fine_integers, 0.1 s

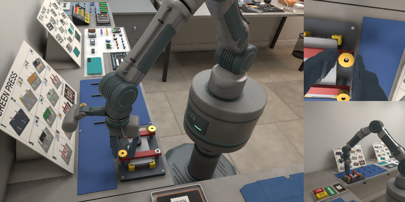R 594 111 59, 3 -2 -100, 89 -46 4, 33. Base. Camera 754 541 657, -41 -65 -64, -87 49 6
59366,11106,5881,26570,16121,275,3292,0,0,0

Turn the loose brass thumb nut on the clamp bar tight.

59742,11882,5845,21607,22371,506,3292,-8,26,2
